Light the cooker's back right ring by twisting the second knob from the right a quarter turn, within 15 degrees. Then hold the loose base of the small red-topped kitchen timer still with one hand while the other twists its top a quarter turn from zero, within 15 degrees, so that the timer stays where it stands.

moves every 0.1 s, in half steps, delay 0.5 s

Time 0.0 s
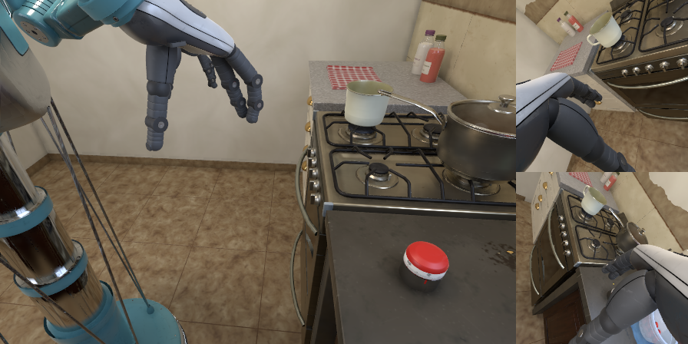C535 R484536326500600500578500562096t515488623i521606624m504606625e460428271 L460556416500600500422500438096t515512623i521394624m504394625e378521437

hold
R513508501499498494500t500506501i500494501m500494500 L493506510499502498500t500494501i500506501m500506500
R534520502498496486500t500511501i500489501m500488500 L483514525499502494500t500489501i500511501m500512500
R559536505496492476500t500511501i500488501m500488500 L469526549497504488500t500492501i500507501m500511500
R584550507494490466500t500512500i500488500m500488500 L458536567495506485500t500495500i500505500m500505500
R595562512490488458500t500512500i500489500m500488500 L450542579495508483500t500496500
R597566521489486455500t500512500i500489500m500488500 L446544581496508480500t500486501i500509501m500503500e395500564
R590570535484486454500t500512500i500489500m500488500 L453538571496508482500t500498500i500501500m500501500
R582574547480486454500t500511500i500489500m500488500 L464528553497506488500t500502500m500501500
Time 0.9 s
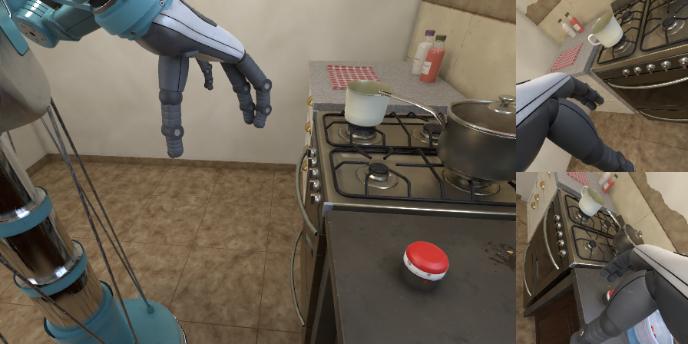C535 R489539326507600499577495564086t515496624i521596626m504598625e461431270 L458558419503600499421502439086t515504624i521403626m504402625e375522439

R571574562478484455500t500510500i500488500m500488500 L480518533497502493500
R561568582473484455500t500509500i500487500m500488500
R545558602472482456500t500510500i500494500m500495500e485646585 L500502504500500500500
R532542617471482458500t500509500i500494500m500495500e494616601 L501500502
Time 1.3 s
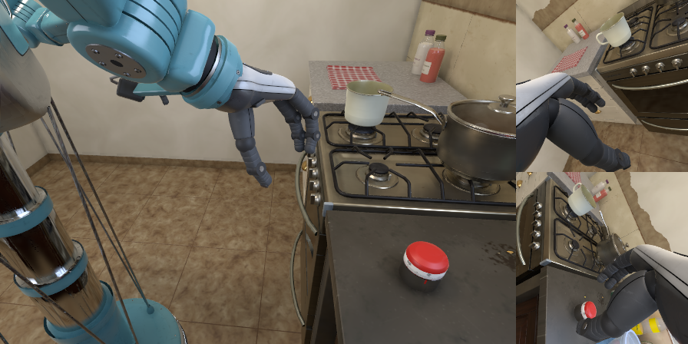C535 R510552329536593494566479572057t515510624i521582626m504583625e465455265 L448566435516599496419511443072t515495625i521409626m504407625e355525452

R520526624471482460500t500502499i500495499m500498499e498594608
R511514629471482460500t501511497i500489497m500493498e497576611
R502500628472484462500t500501500i500498500m500499500e498558610
R497488626474484461500t501509498i500495499m500498500e498542608
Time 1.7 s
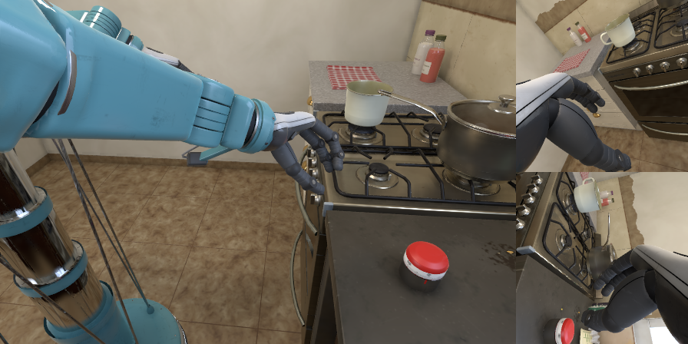C535 R525566343564575484550474583030t515523625i521567626m504568626e460494270 L444569441521598494418514444077t515499625i521407626m504407625e345523457

R491476622477486462500t499497501i500505501m500501501e497530602
R483468619478488466500e497520597
R481462616478488466500
R481460616480488465500
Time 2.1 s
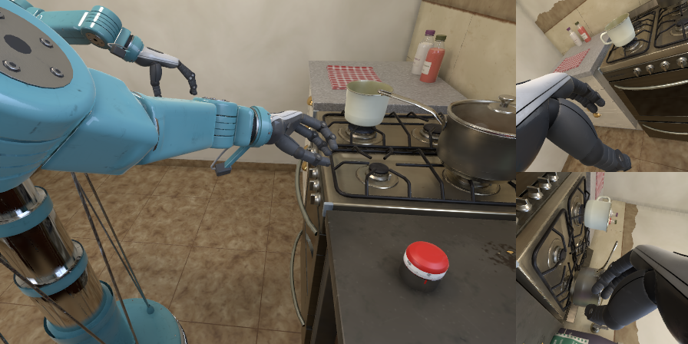C535 R530571368584550480533481593014t516532623i521559624m504563624e458515292 L444570441520598494418514444077t515499625i521407626m504407625e345523457

R483466599483490471500
R488474576486492478500
R493484544492494486500
R497492519
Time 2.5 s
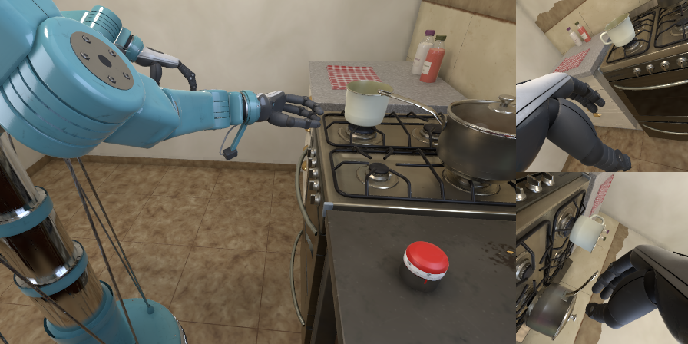C535 R528564394596522482520491598017t515531624i521562625m504563625e458522314 L444570441520598494418514444077t515499625i521407626m504407625e345523457

hold
hold
hold
R500506500 L500506500e498510495
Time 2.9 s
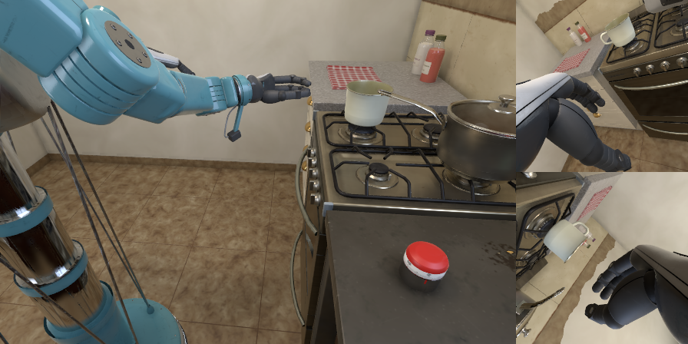C535 R525557413599501487513500599019t515530624i521563625m504563625e456523332 L444570441520598494418514444077t515499625i521407626m504407625e345523457

R500514500e496516500 L500514500e494524485
R500524500e493528499 L500522500e494536481
R499532498e495538498 L499530498e494544481
R500540500e495544498 L500540500e494552481
R500546500e494548501 L500548500e493556479
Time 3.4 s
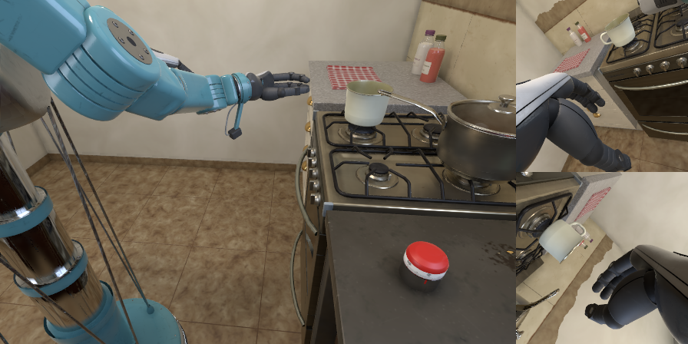C535 R525556415599500488512500599019t515530624i521563625m504563625e456522334 L444569441520598494418514444077t515499625i521407626m504407625e345523457

R500554500e492548506 L500554500e495556478
R500552500e493546505 L500552500e494554481
R500544500e496546502 L500544500e496550486
R500540500e499546498 L500540500e498548490
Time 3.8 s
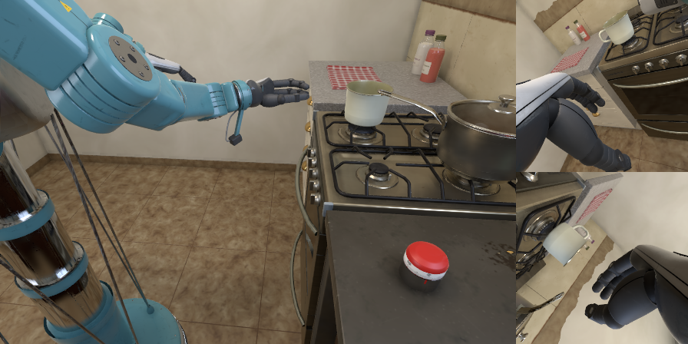C535 R525561414599500488512500599019t515530624i521563625m504563625e455527334 L444574441520598494418513444077t515499625i521407626m504407625e344530453

R500542500e499546498 L500540500e498548490
R500544500e499546498 L500544500e498550490
R500542500e499546498 L500542500e499548492
R500544500e499546498 L500542500e498548490
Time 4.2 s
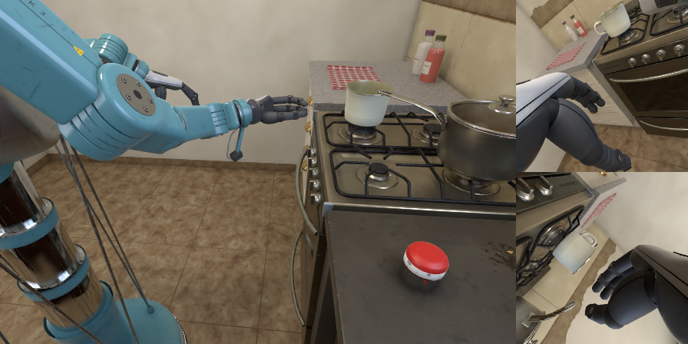C535 R525572414599500488512500599019t515530624i521563625m504563625e454538335 L444585441520598494418513444077t515499625i521407626m504407625e343542449

R500542500e499546498 L500542500e498548490
R500544500e499546498 L500544500e498548490
R500542500e499546498 L500542500e499548492
R500540500e498546496 L500540500e499548494
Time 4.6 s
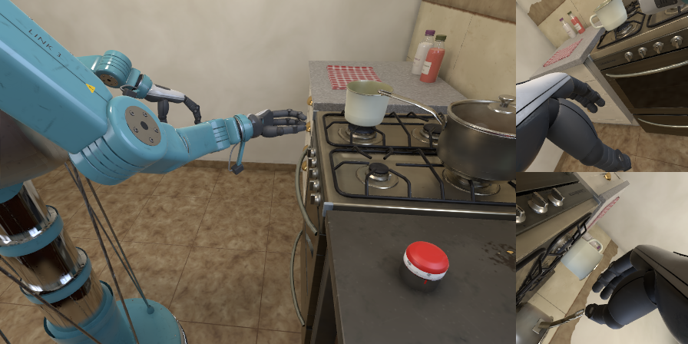C535 R525581414599500488512500599019t515530624i521563625m504563625e453547334 L444594441520598494418513444077t515499625i521407626m504407625e342552447

R500542500e499546498 L500542500e499548492
R500542500e501546497 L500542500e500548491
R500544500e499548498 L499544498e500548491
R502544499e499548498 L500544500e500548491
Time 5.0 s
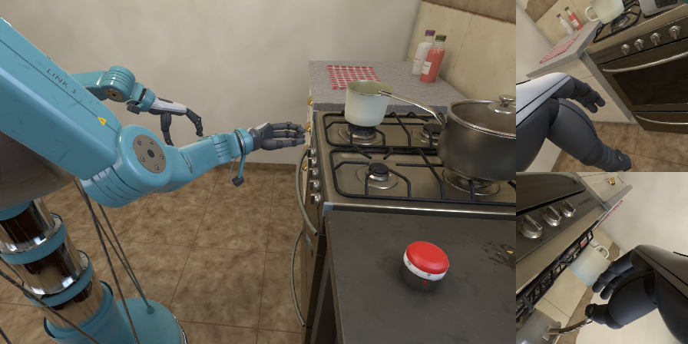C535 R525590414599500488512500599019t515530624i521563625m504563625e453557334 L444603441520598494418513444077t515499625i521407626m504407625e342562445

R500544500e499548498 L500544500e500548489
R500542500e501548497 L500542500e500548491
R500542500498500501500e500548496 L500542500e500548491
R500542500e501548497 L500542500e500548489
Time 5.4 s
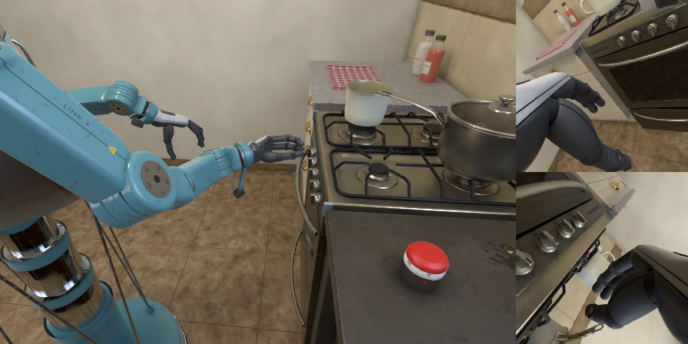C535 R524599415599500488512500599019t515530624i521563625m504563625e453567334 L444612441520598494418513444077t515499625i521407626m504407625e342573443

R500542500e499548498 L500542500e500548489
R500544500e499548498 L500542500e500548489
R500542500e499548498 L500542500e500548489
R500540500e499548498 L500542500e501548487
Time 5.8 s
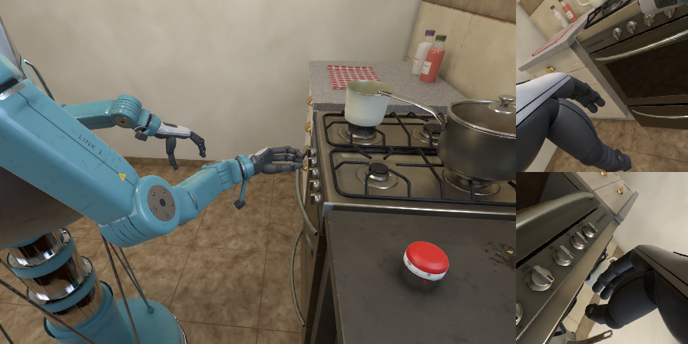C535 R525608415599500488512500599019t515530624i521563625m504563625e453577333 L444621441520598494418513444077t515499625i521407626m504407625e342583441

R500536500e498548496 L500538500e500548485
R500530500e499548494 L500530500e502548486
R500522500502500499500e499540494 L500522500e502538486
R500512500e497524497 L500512500e502524484
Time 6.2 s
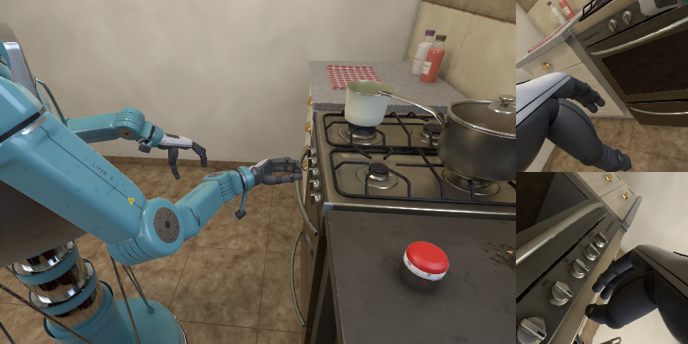C535 R525617414599500488512501599019t515530624i521563625m504563625e453587333 L444630441520598494418514444077t515499625i521407626m504407625e342593439

Re496508500 Le501508487
hold
hold
R500502500
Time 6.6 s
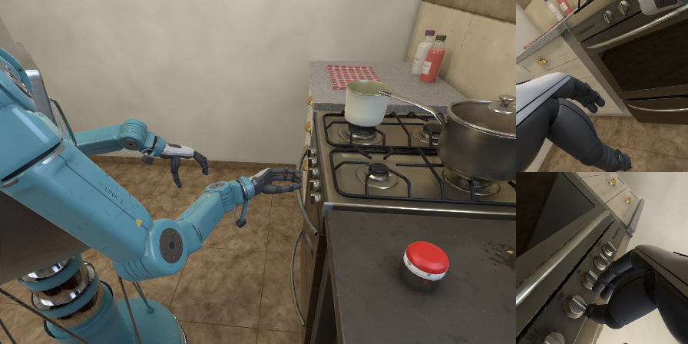C535 R525625415599500488512501599019t515530624i521563625m504563625e453598332 L444638441520598494418513444077t515499625i521407626m504407625e342603436

hold
R502500499
R506500499
R511500500
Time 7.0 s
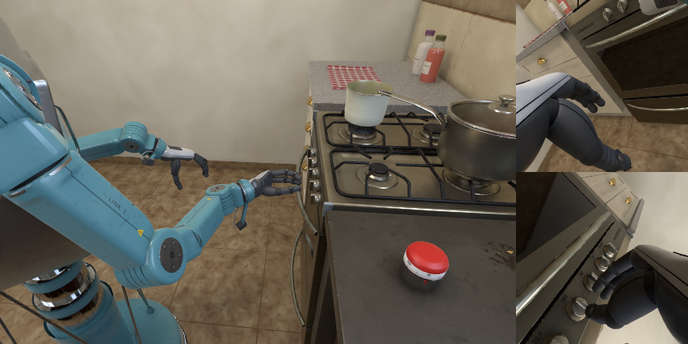C535 R525626415599500488512500599019t515530624i521563625m504563625e452601331 L444639441520598494418514444077t515499625i521407626m504407625e342606434

R513500499
R513500499
R511502500
R511502500
R511500500
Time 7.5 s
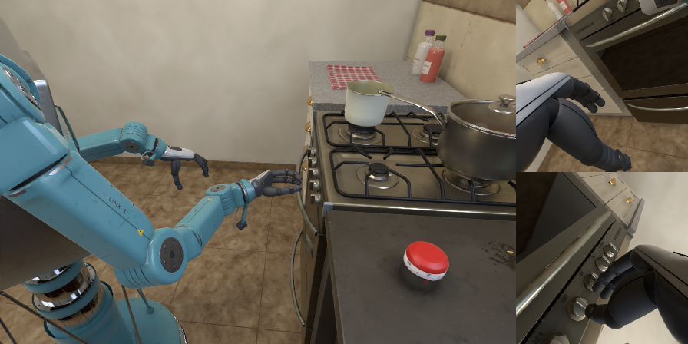C535 R525626414599500488512500599019t515530624i521563625m504563625e453601331 L444639441520598494418514444077t515499625i521407626m504407625e342606434

R513500499
R513500499
R513500499
R510500498
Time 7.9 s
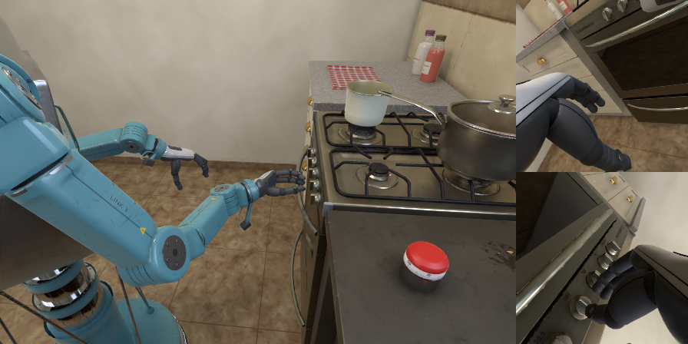C535 R528626414599500488512500599019t515530624i521563625m504563625e454600332 L444639441520598494418514444077t515499625i521407626m504407625e342606434

R510500498
R511500500
R513500499
R513500499
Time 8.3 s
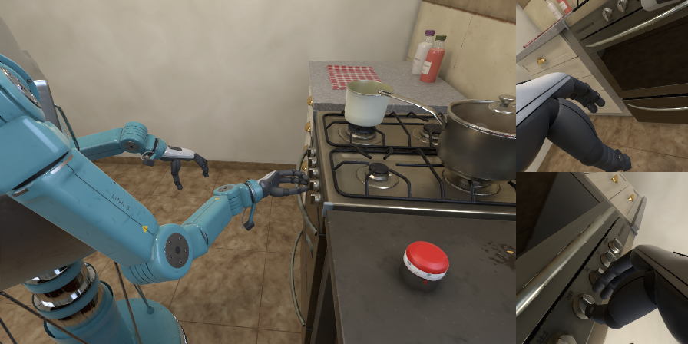C535 R530626414599500488512500599019t515530624i521563625m504563625e455599332 L444639441520598494418514444077t515499625i521407626m504407625e342606434

R513500499
R500500500
hold
hold
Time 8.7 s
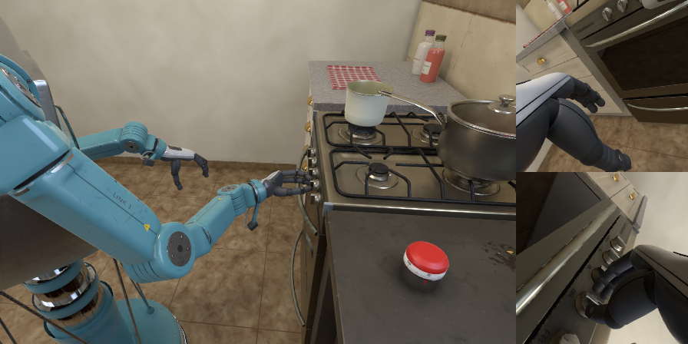C535 R533626414599500488512500599019t515530624i521563625m504563625e456599333 L444639441520598494418514444077t515499625i521407626m504407625e342606434

Rt501501501
hold
hold
hold
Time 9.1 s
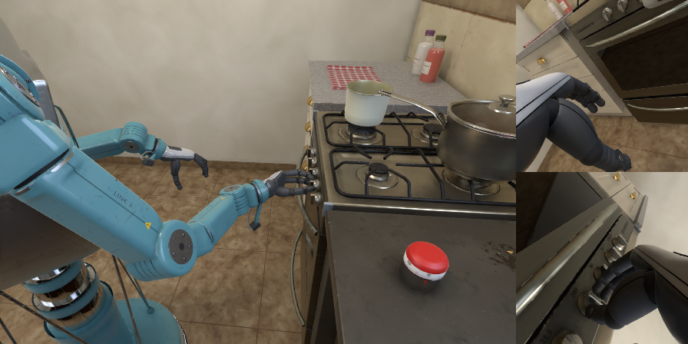C535 R534626414599500488512500599019t515530624i521563625m504563625e457598333 L444639441520598494418514444077t515499625i521407626m504407625e342606434

R498500501
R496500500t500505499i500498500m500497500
Rt500507499i500496500m500495500
Ri500496500m500495500
Rt500504500i500496500m500495500
Rt500499500i500496500m500500499
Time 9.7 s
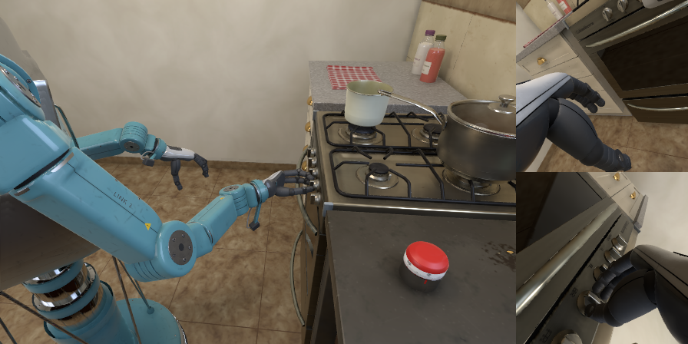C535 R533626414599500488512500599018t515530625i521563625m504563625e457599333 L444639441520598494418514444077t515499625i521407626m504407625e342606434

Ri500496500m500500499
Ri500495500
Ri500495500
Rt500506499i500497499m500499500
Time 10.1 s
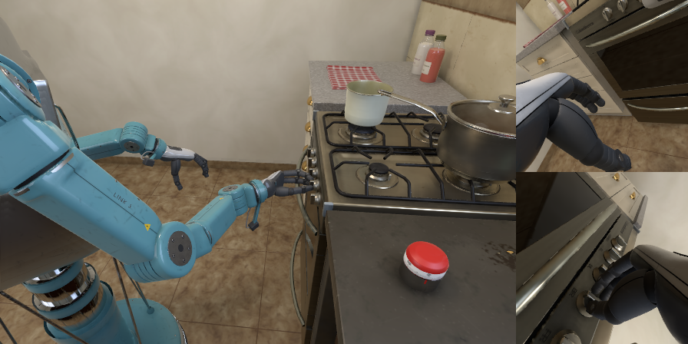C535 R533626414599500488512500599011t515535624i521560625m504560626e456599333 L444639441520598494418514444077t515499625i521407626m504407625e342606434

Rt501515495i499491496m500495498
Rt502524491i499486493m500493497
Rt503524490i499484492m500493497
R500500500494502501500t503524490i498483492m501494497
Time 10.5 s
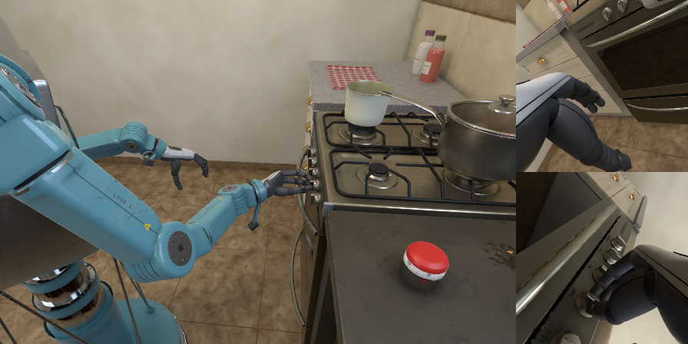C535 R533626414599500488512500599010t515534625i521557626m504560625e456599333 L444639441520598494418514444077t515499625i521407626m504407625e342606434

R500500500467502504500e518490496
R500500500440500507500e541478493
R500496500421500509500t505524490m500495498
R501496502413500510500
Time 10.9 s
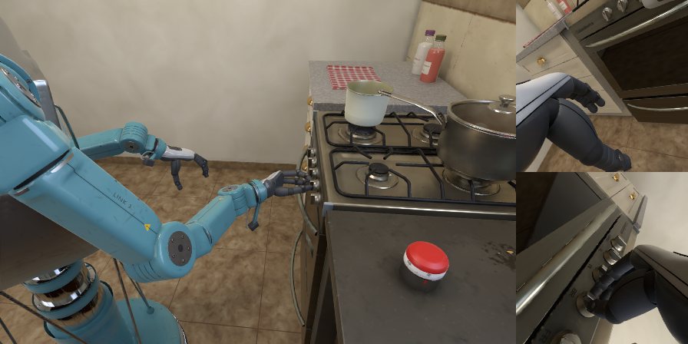C535 R533626414599500488512500599005t515536624i521555625m504557624e456599333 L444639441520598494418514444077t515499625i521407626m504407625e342606434

R501498502409500512500e535470539
R501498502409500512500
R501498502409500512500t502524490m500497499
R501498502408500510500i503481492
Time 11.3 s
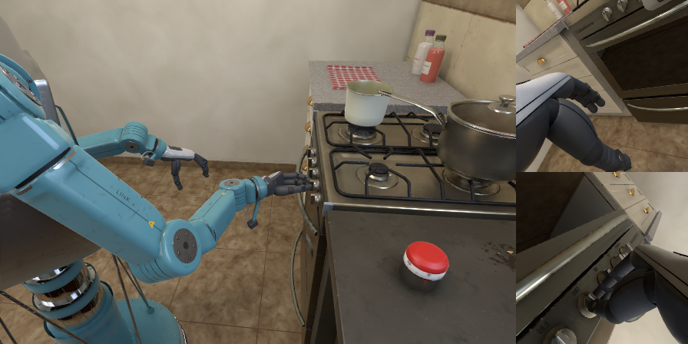C535 R533627414599500487512522597003t514537624i516555625m505555623e460597332 L444640441520598494418513444077t515499625i521407626m504407625e342606434

R501498502408500510500
R501500502409500512500
R500498500434502509500t501524490i494487494m500493497
R500496500471502504500t503524489i492490495m500492496
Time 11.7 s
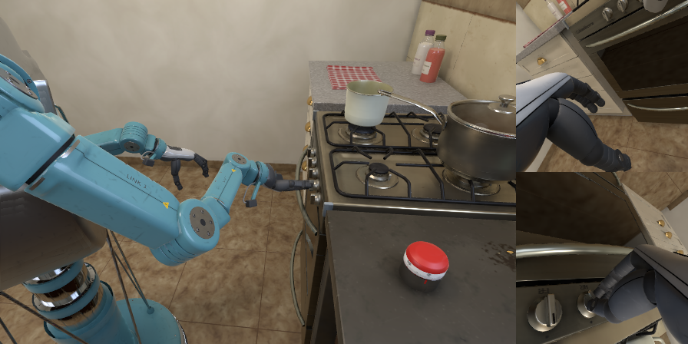C535 R533626413599500487508577564003t516537624i516556625m504555623e467591339 L444639441520598494418514444077t515499625i521407626m504407625e342606434

hold
Rt505523490i497485493
hold
hold
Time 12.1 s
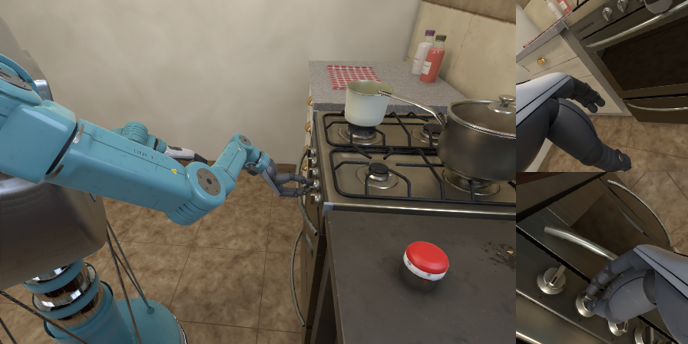C535 R533626414599500488501600502003t515537624i528552624m504558625e468583357 L444640441520598494418514444077t515499625i521407626m504407625e342606434

R500500504521498497500
R500500504543498494500
R501500502541498495500
hold
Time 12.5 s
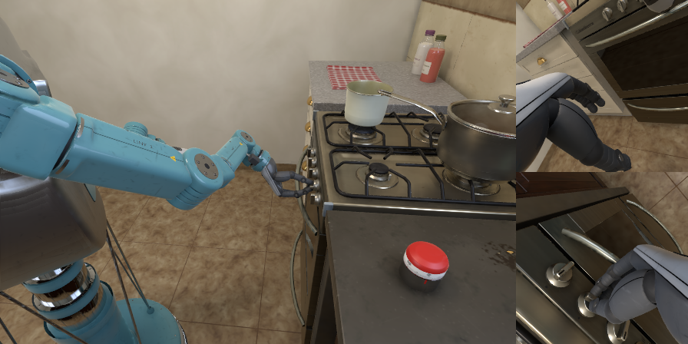C535 R533626413599500487498599489004t513538623i521555625m504558624e467581362 L444639441520598494418514444077t515499625i521407626m504407625e342606434

R500500504505500498500
hold
hold
Rt505520492i499485494
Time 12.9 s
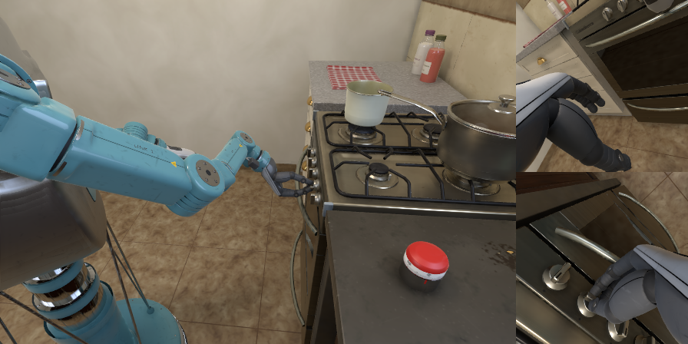C535 R533626413599500487500600503004t514538623i521555625m504558624e468583357 L444639441520598494418514444077t515499625i521407626m504407625e342606434

Rt502509497i499493498m500496499
Rt499500500i499500500m500501500
Rt500499500i499501500
Rt500499500i500502500m500502500
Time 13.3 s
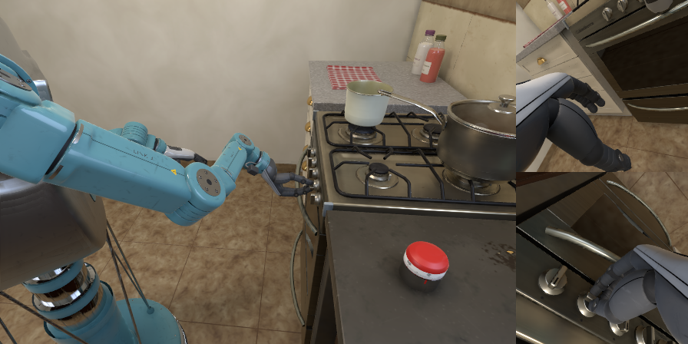C535 R533626413599500487501599511004t514538623i521555625m504558624e468585354 L444639441520598494418514444077t515499625i521407626m504407625e342606434

Rt500499500i500502500m500502500
Rt500497500i500504500m500504500
Rt500494500i500507499m500505500
Rt501495500
Rm501501500
Rt501498500m501500500
R480500500502500499500t501493500i500506500m500506500
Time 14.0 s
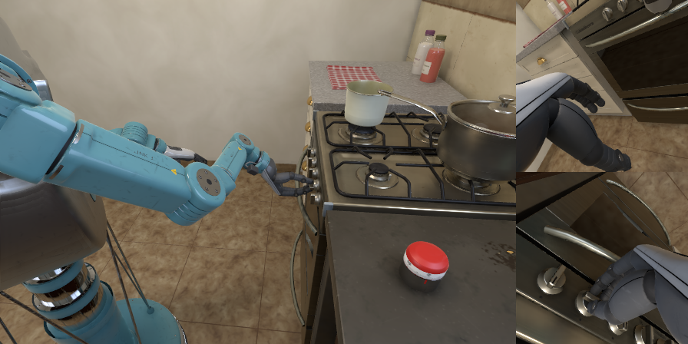C535 R533626414599500488502599511009t514535624i521558626m503560625e468585354 L444639441520598494418514444077t515499625i521407626m504407625e342606434

R452498501t500488501i500512501m500512501
R427480489513506499500t500484501i500516501m500516501
R413454471528514494500t500482500i500517500m500517500
R431434448540522491500t500481500i500517500m500517500
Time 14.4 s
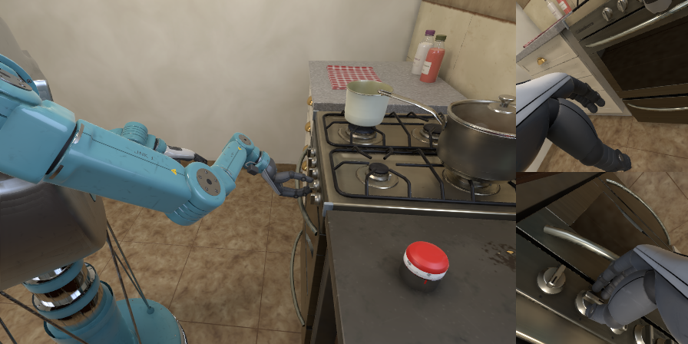C535 R533626414599500488502599512020t514530624i521564625m504565625e468585354 L444639441520598494418514444077t515499625i521407626m504407625e342606434

R465420430548526490500t500483500i500516500m500516500
R490414423552528488500
R500416421552530488500
R510424419552530488500
